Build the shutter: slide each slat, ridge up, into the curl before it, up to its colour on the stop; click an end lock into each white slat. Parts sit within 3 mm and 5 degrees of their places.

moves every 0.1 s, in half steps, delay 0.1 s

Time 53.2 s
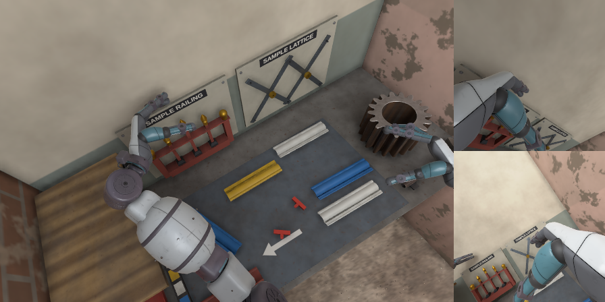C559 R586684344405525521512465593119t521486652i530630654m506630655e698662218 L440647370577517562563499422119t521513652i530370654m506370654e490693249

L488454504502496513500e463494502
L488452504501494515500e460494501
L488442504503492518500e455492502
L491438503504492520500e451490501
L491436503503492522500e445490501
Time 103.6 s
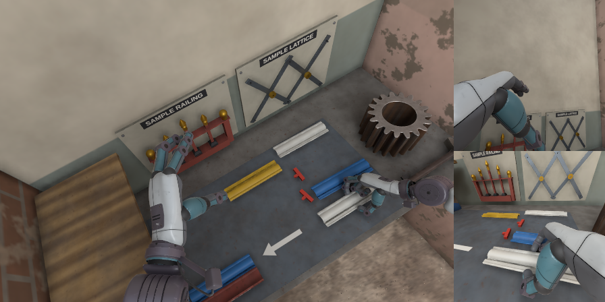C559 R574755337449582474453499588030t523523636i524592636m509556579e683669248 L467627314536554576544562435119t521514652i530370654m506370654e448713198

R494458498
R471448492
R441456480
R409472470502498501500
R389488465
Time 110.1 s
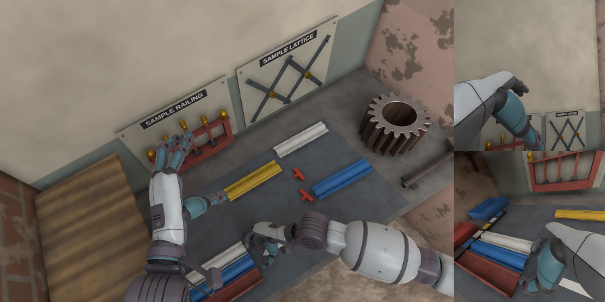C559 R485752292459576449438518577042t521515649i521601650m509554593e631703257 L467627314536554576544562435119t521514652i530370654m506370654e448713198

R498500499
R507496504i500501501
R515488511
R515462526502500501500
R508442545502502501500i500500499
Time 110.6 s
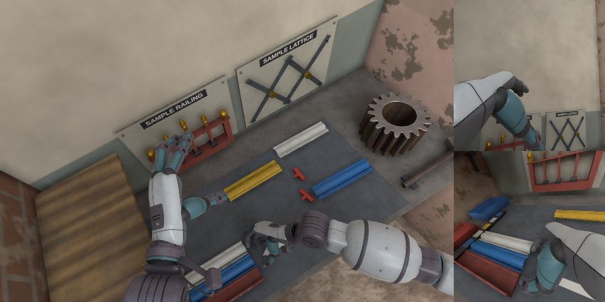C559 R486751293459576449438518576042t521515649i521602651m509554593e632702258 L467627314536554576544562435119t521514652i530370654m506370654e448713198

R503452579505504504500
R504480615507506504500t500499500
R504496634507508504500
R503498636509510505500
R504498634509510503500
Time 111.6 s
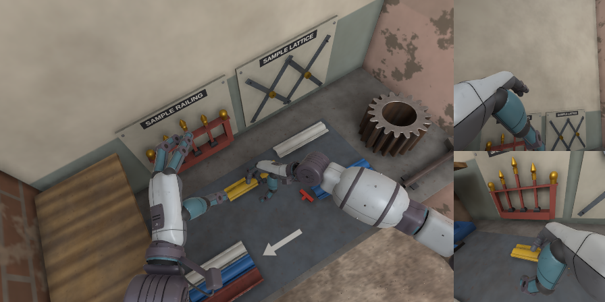C559 R489742351449578465448504585043t521515649i521602650m509554593e620692277 L467627314536554576544562435119t521514652i530370654m506370654e448713198

R501540559506506500500
R499550529
R502538507
R502514501
hold
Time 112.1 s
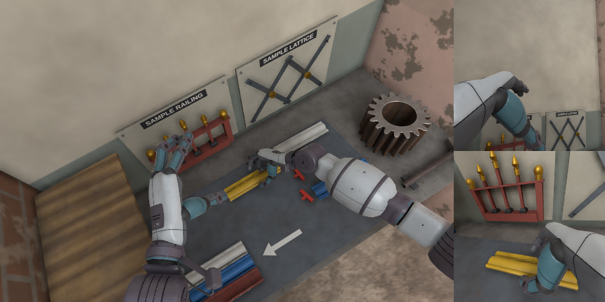C559 R489751365447579469451501587043t521515649i521602650m509554593e611691280 L467627314536554576544562435119t521514652i530370654m506370654e448713198

hold
hold
hold
R498508499
R500516500
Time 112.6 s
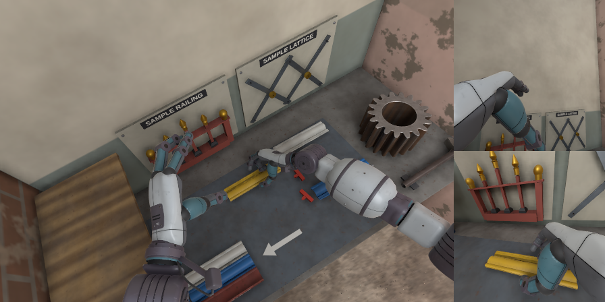C559 R489751366447579470451500587043t521515649i521602650m509554593e611691280 L467627314536554576544562435119t521514652i530370654m506370654e448713198

R500520500
R500518500t501501498i501498497
R496516499t502506490i502495491
R495516496t503509485i503492487
R493516496t501510488i502491490
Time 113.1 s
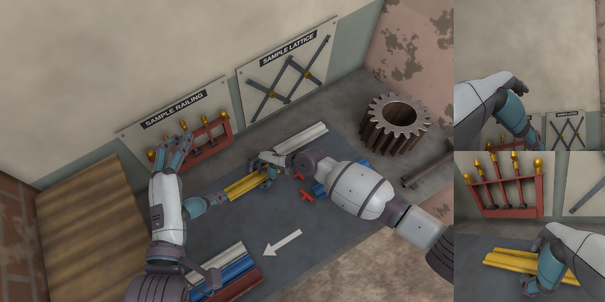C559 R489755365447579470451501587036t523519642i523597643m509554593e610693279 L467627314536554576544562435119t521514652i530370654m506370654e448713198

R493516496t501510494i502491495
R494512498t500504500i500501500
R497510497t499500502i500498500m500500499
R497506497t499502501i500495499m500500496
R499504497t499504501i501494499
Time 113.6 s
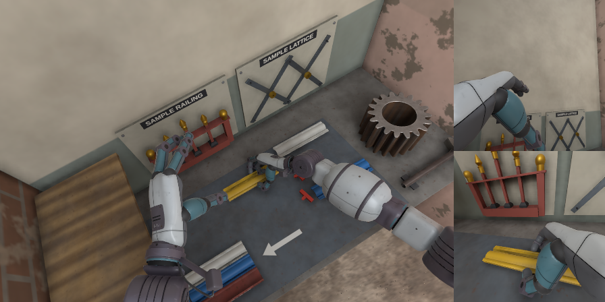C559 R488757365447579470451500587030t525524636i524593637m509555592e608693278 L467627314536554576544562435119t521514652i530370654m506370654e448713198

R500502500m500500496
R500498500t498505499i501494498m500500496
R500496500m500500496
R500496500m500500496
R500494500
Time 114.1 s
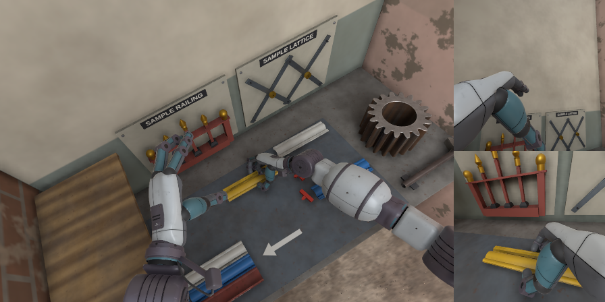C559 R487756364447579470451501587029t524524636i524593637m509555585e608693278 L467627314536554576544562435119t521514652i530370654m506370654e448713198

R500492500m500500496
hold
hold
Rt501505498m500501498
hold
R500496500
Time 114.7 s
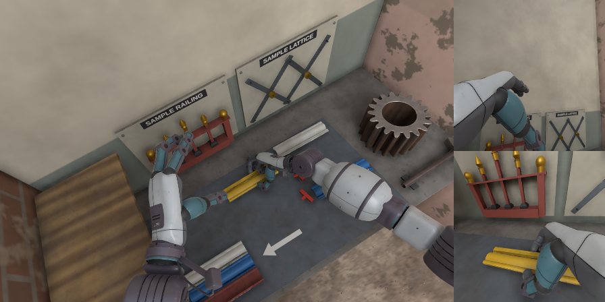C559 R487756365447579470451500587030t523524636i524593637m509555580e609693278 L467627314536554576544562435119t521514652i530370654m506370654e448713198

R500478500
R503458499500504500500
R506450494500518500500
R507458485498534499500
R509474480498546499500
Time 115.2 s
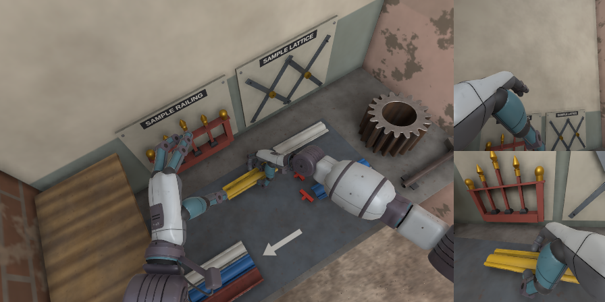C559 R488749364445579473456500590030t523523636i524593637m509556579e612693278 L467626314537554576544562435119t521514652i530370654m506370654e448713198

R507488479499552502500
R506500477499556502500
R506502477500560500500
R506500477500564500500
R508502475498566499500e426558406
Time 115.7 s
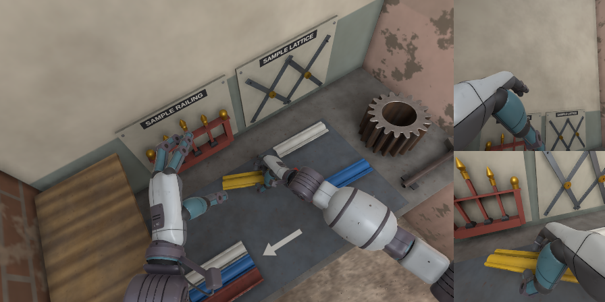C559 R490745360438579499500502600030t523523636i524593637m509556579e611708259 L467627314537554576544562435119t521514652i530370654m506370654e448713198

R507504473498568499500e441532442
R506500475499568497500e456512481
R504502476499568497500e456500504
R502502475498568499500e442498508
R499504478500566500500e420500494
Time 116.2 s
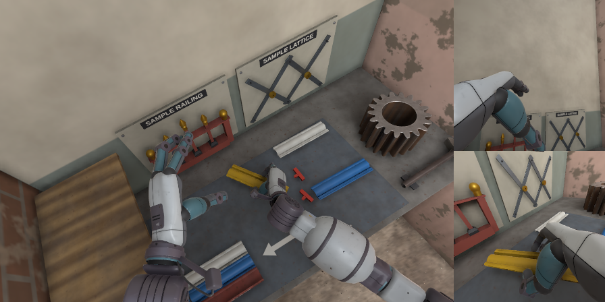C559 R492745356447579532556503583030t523523636i524593637m509556579e597716246 L467627314536554576544562435119t521514652i530370654m506370654e448713198

R499516478499560497500e408504480
R500532481499546497500e419504477
R499546489499526497500e453502484
R501552496499510497500e480500491
R501544498e493500496
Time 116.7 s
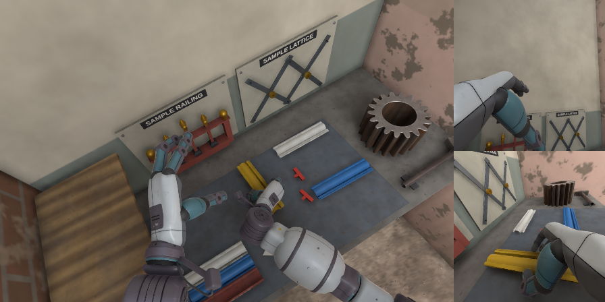C559 R493750352466578552586503550030t523523636i524593637m509556579e580716243 L467627314536554576544562435119t521514652i530370654m506370654e448713198

R501526498t501503499i500497499
R499510497t500501500i500499500
R499496497t500499501i500501501
R499492497t499499502i500501502
R500488500t499498503i499501503
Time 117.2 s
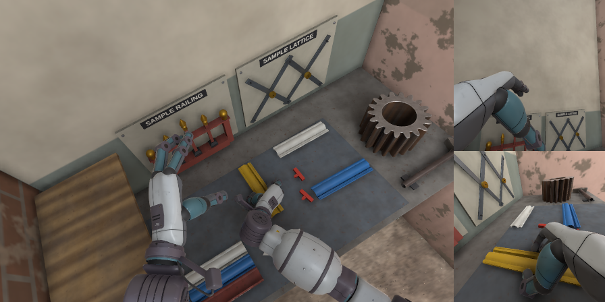C559 R493756352467579552587503550031t523523636i524593637m509556579e579716242 L467627314536554576544562435119t521514652i530370654m506370654e448713198

R500484500t498497505i499503505m500499503
R500480500t497494509i498504508m500499507
R500480500t499494509i498506509m500500507
R500482500t498497506m500500508
Rt501499503m500500507
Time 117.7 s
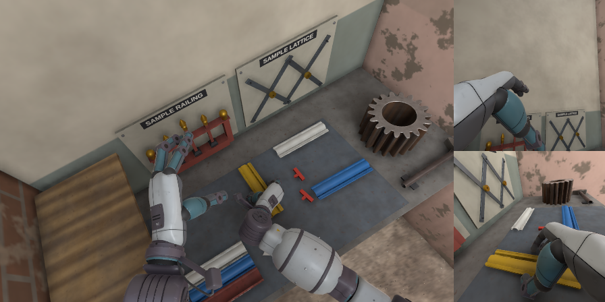C559 R493752352467579552587503550040t521516646i522599647m509555585e579716242 L467627314536554576544562435119t521514652i530370654m506370654e448713198

Rt500500501
Rt501500500m500500503
hold
R499484502500496500500
R501454503498484499500e528498516
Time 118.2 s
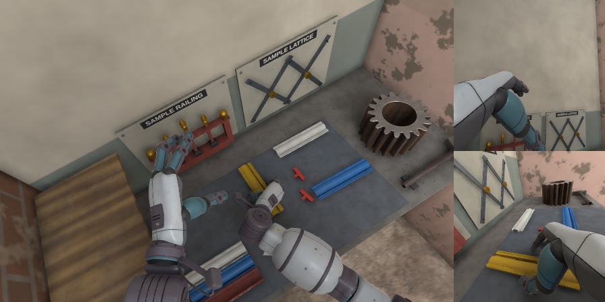C559 R493751352467579552587503550042t521515649i521601650m509554593e579716242 L467627314536554576544562435119t521514652i530370654m506370654e448713198

R503442505495468496500t500499500e554494527
R506462506494448494500e583490534
R506486508492434491500e601486540
R505498510492428491500e606476548
R503498509494426492500e601466557
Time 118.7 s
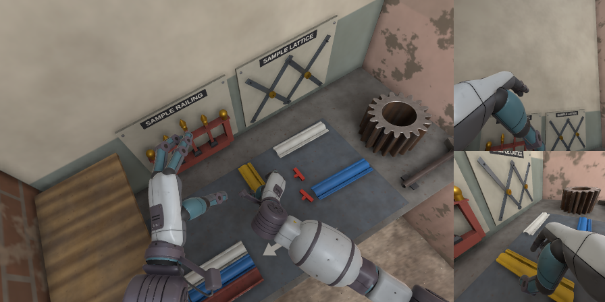C559 R493742352456582536566502575043t521515649i521601650m509554593e594714249 L467627314537554576544562435119t521514652i530370654m506370654e448713198

R501496509495426490500e597454564
R501498509497426491500e587444569
R499496508497426491500e575436573
R501496509499426489500e563428578
R499498508501426490500e550424578
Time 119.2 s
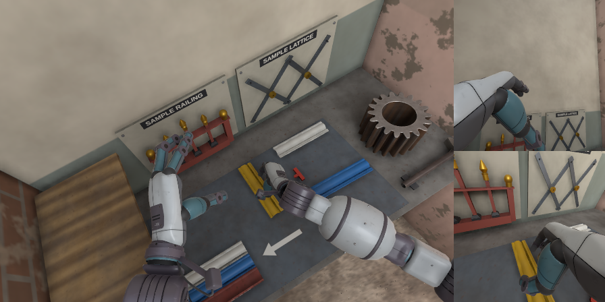C559 R493742353453588503508501600043t521515649i521601650m509554593e616703265 L467626314536554576544562435119t521514652i530370654m506370654e448713198

R499498508501428490500e537420578
R499496508503428491500
R497498508505428491500
R497496508506428494500
R496496507506428494500
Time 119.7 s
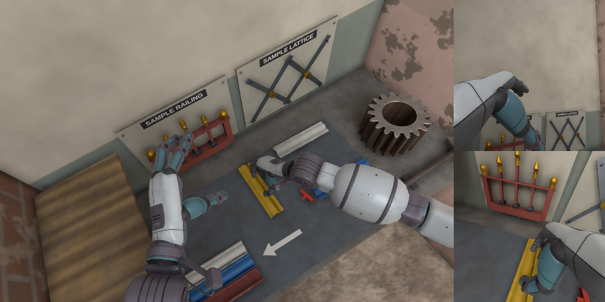C559 R493742354469593480447501585043t521515649i521601650m509554593e623684284 L467627314536554576544562435119t521514652i530370654m506370654e448713198

R496496505508428494500
R494496504508426494500
R495498503510426495500
R495498503511428497500
R496498501511428499500
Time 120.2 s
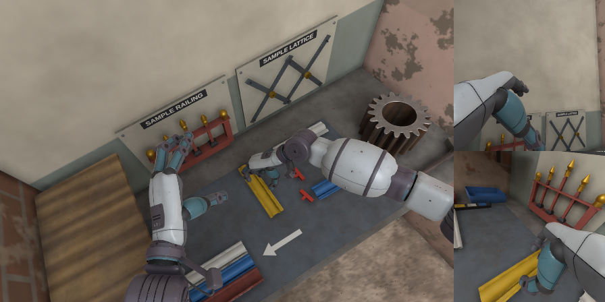C559 R493742354490596474407500536043t521515649i521601650m509554593e613674294 L467627314536554576544562435119t521514652i530370654m506370654e448713198

R496500499511428499500
R496498499511428499500
R496504499510432501500
R496508499509438503500
R499524497506452500500
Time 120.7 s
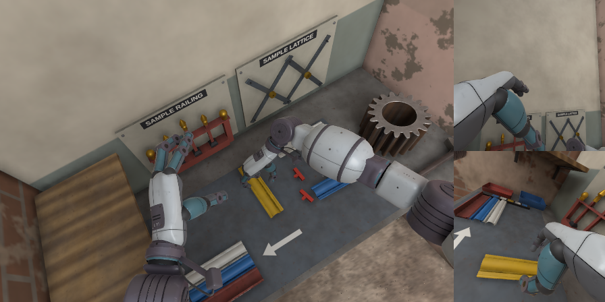C559 R493742355503598483404499474043t521515649i521601650m509554593e594669299 L467627314536554576544562435119t521514652i530370654m506370654e448713198

R500544500504472499500
R500548500501488498500
R502528501
R499504502
hold
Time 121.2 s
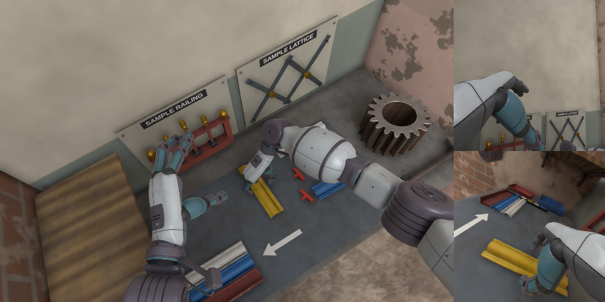C559 R493750354506599487413499451043t521515649i521601650m509554593e581668299 L467627314536554576544562435119t521514652i530370654m506370654e448713198

hold
hold
R500506500
R498514499
R498520499
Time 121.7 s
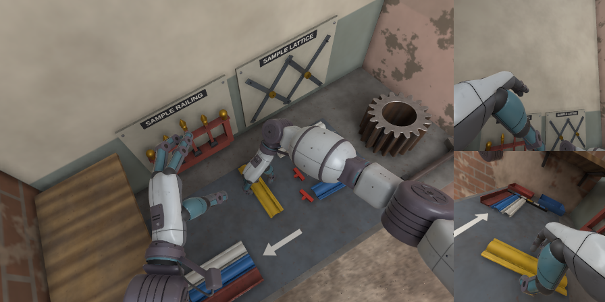C559 R493751354506599487412499452043t521515649i521601650m509554593e581668299 L467627314536554576544562435119t521514652i530370654m506370654e448713198

R497520501t501501498i501499497
R500518500t502506490i502495491
R501516498t503509485i503493487
R501520496t501510488i502491490
R501518498t501510494i502491495e496500501
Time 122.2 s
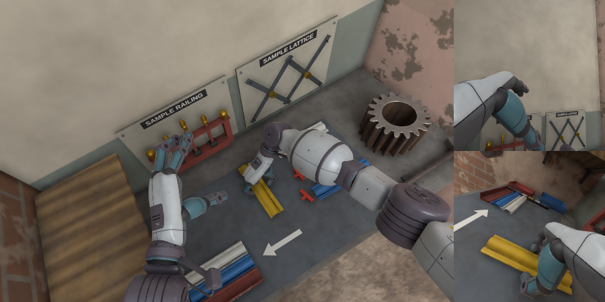C559 R493756354506599487412499452033t523521639i524595640m509554593e578669297 L467627314536554576544562435119t521514652i530370654m506370654e448713198

R500514500t500504500i500501500
Rt499500502i500498501m500500499
R503508499t499502501i500496500m500500496
R503504499t499501501i500496500
R502502501t500502501i500497500m500500496
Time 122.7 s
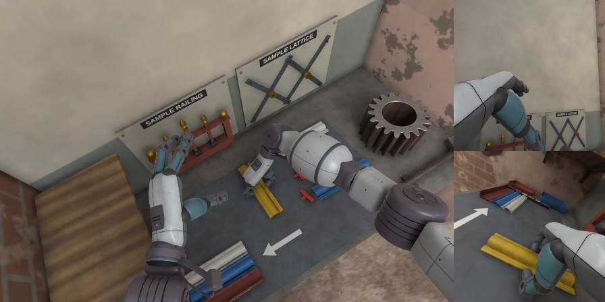C559 R492757354506599487412499452030t524524636i524593636m509555591e577669298 L467627314536554576544562435119t521514652i530370654m506370654e448713198

R502500501m500500496
R502498501
R502496501t500503499i501497499m500500497
R502494501
R502494501
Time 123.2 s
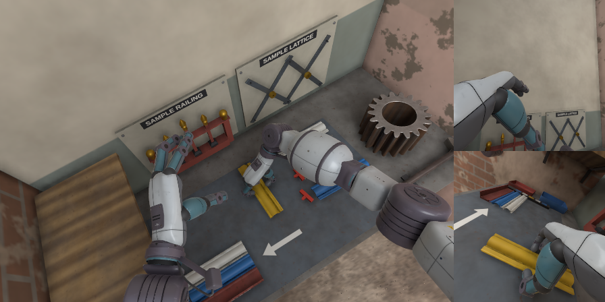C559 R493756354506599487412499452029t524524637i524592636m509555585e578669298 L467627314536554576544562435119t521514652i530370654m506370654e448713198

Rt500504498m500500499
Ri500496498m500500498
Rt500505498m500501497
Ri500495498m500501497
R498496499m500501497
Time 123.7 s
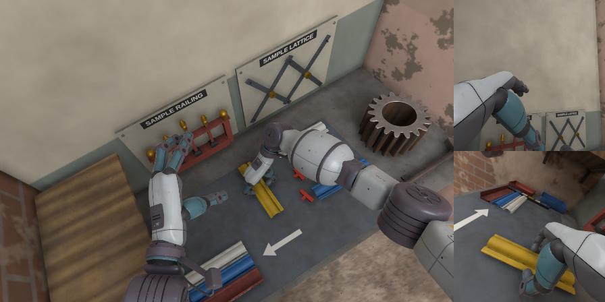C559 R493756354506599487412499452029t524524636i524592636m509555582e579669298 L467626314536554576544562435119t521514652i530370654m506370654e448713198

R500478500
R501458498502502501500
R503448491502516501500
R508454477499534502500
R511472466497552501500e623528484
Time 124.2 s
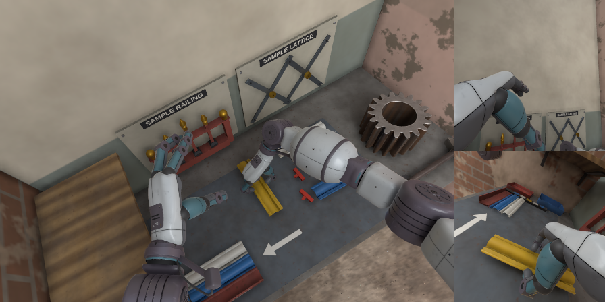C559 R492749354506599488411500455030t523524636i524592636m509556579e586669299 L467626314537554576544562435119t521514652i530370654m506370654e448713198

R513488462499564504500e627530475
R512498458499568504500e621528467
R512498458499568504500
R511500455499566504500
R509502454501566504500e577536452
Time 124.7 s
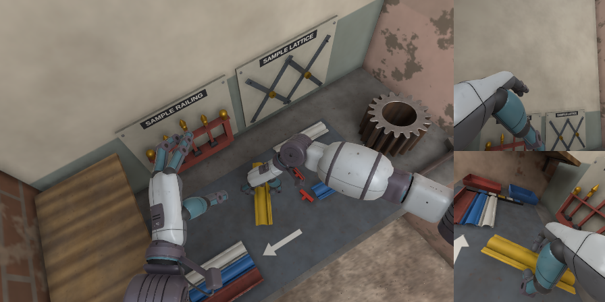C559 R495745344498599486400499507030t523524636i524592636m509556579e615675293 L467626314537554576544562435119t521514652i530370654m506370654e448713198

R508500456501566503500e558558435
R511500455501566503500e541566429
R511500455501568503500
R510500457502568501500
R507510460502562501500
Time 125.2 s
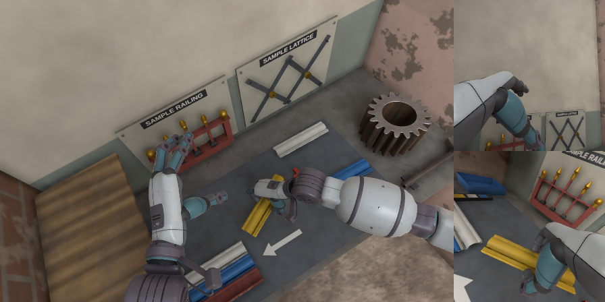C559 R497745333489599490421497562030t523524636i524592636m509556579e629688277 L467627314537554576544562435119t521514652i530370654m506370654e448713198

R505522466502554501500
R504538476502536501500
R503550491503516499500
R503548499501504498500
R499536502
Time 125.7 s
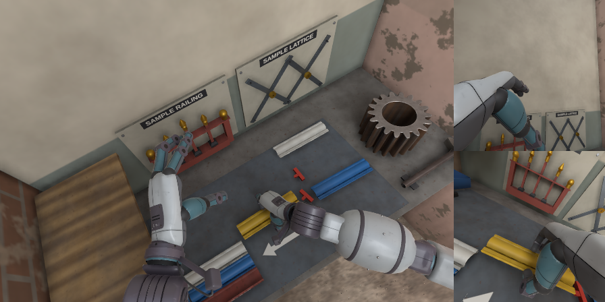C559 R498752326485599496451496587030t523524636i524592636m509556579e627701262 L467627314537554576544562435119t521514652i530370654m506370654e448713198

R500520500
hold
hold
R493502496501502498500
R485504493500504500500
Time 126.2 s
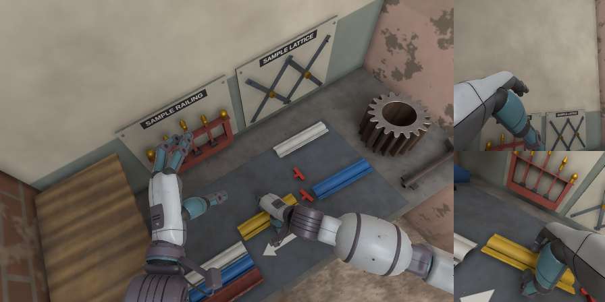C559 R498756326486599496451496587030t523524636i524592636m509556579e626703261 L467627314536554576544562435119t521514652i530370654m506370654e448713198

R480504489t502506498i501496499m500500499
R481502487t502505499
R477502486t501503500i500498500m500500501e484504503
R477502488m500499503
R484502492
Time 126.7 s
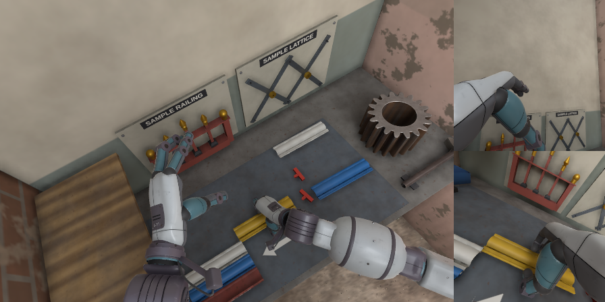C559 R494757323485599496452496588030t524524635i525592636m509556579e623704260 L467627314536554576544562435119t521514652i530370654m506370654e448713198

R493502496t501503499m500499503
hold
hold
R485502489
R469502479
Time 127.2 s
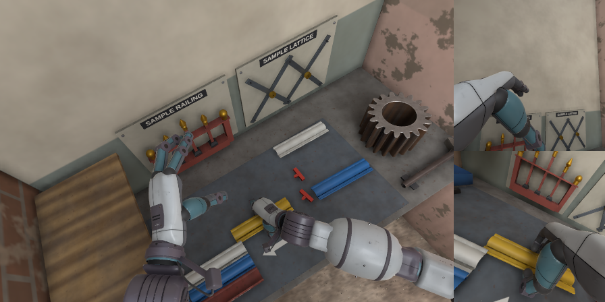C559 R492757322485599496452496588029t524524635i524592636m509555583e621705260 L467627314536554576544562435119t521514652i530370654m506370654e448713198

R453502470
R449502470501500498500
R451502471
R461504478t500502500m500500501
R477500486t500501500i500499500
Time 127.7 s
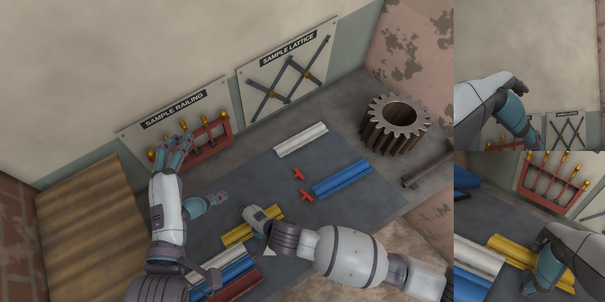C559 R482757316486599497452496588029t524524635i524592636m509555583e612708258 L467627314536554576544562435119t521514652i530370654m506370654e448713198

R491498495t500500501i500500501m500500499
R500492500t500499502i500501502m500500499
R500488500t498499503i499502503
R500484500t499498503i499502503e503492509
R504480501499500502500t497496506i498503506m500500502
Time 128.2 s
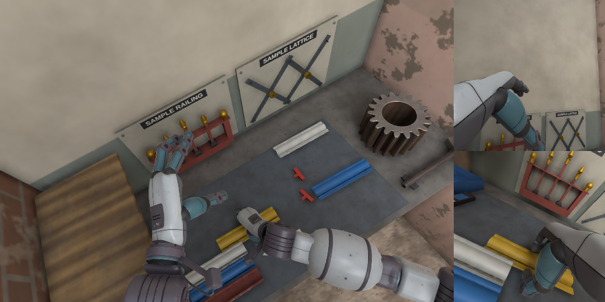C559 R479755314486599496452496588031t524523637i524594638m509555583e610709258 L467627314536554576544562435119t521514652i530370654m506370654e448713198

R526468511492496506500t497494510i498505510m500500506
R552464520483492513500t499494508m500500507
R587472536472490520500t498497505i499503505m500500506
R613492542464488526500t501499502m500500504
R627500549458488530500e611468491
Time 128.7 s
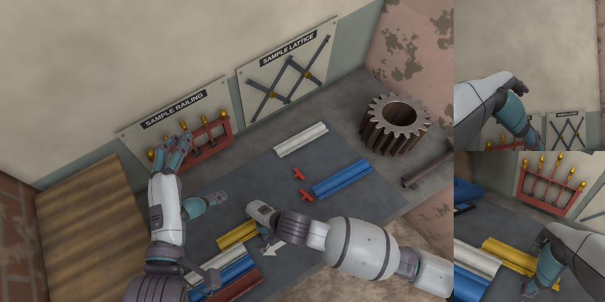C559 R488748317479597486448501586041t521515648i521600649m509554590e622704261 L467627314537554576544562435119t521514652i530370654m506370654e448713198

R628502551456488532500e576496462
R611512541459490528500m500500501e546506465
R585522530465492522500e527498484
R531522508479496512500e504500495
R479516487e484508497
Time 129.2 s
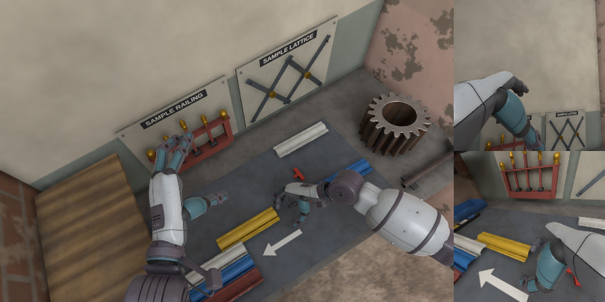C559 R516750326460578452439516577042t522516649i521601650m509554593e640700257 L467627314536554576544562435119t521514652i530370654m506370654e448713198

R439510463t500499500
R422502455500500500500
R415498451
R413500450
R413502450
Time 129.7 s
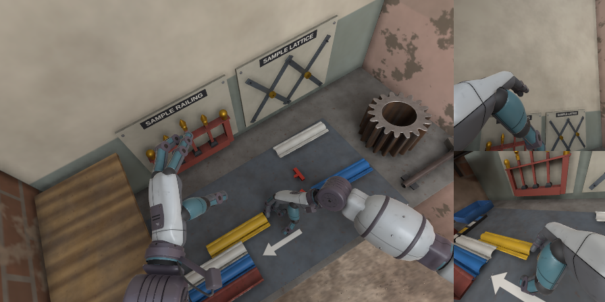C559 R503752318459575449438517576042t522515649i521601650m509554593e632704255 L467627314536554576544562435119t521514652i530370654m506370654e448713198

R413500450
R422498455i501501500
R435500461
R452500473
R468500481
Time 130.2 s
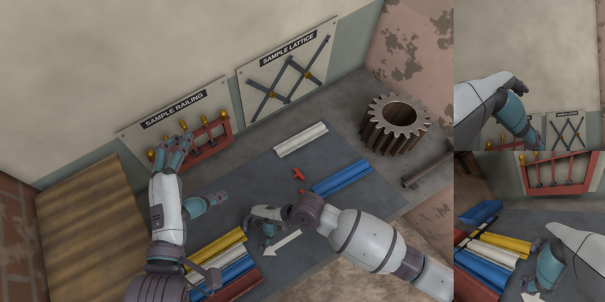C559 R482752306459576449438518576043t522515649i522602650m509554593e619710253 L467627314536554576544562435119t521514652i530370654m506370654e448713198

R484500490
hold
Ri500501500
hold
hold
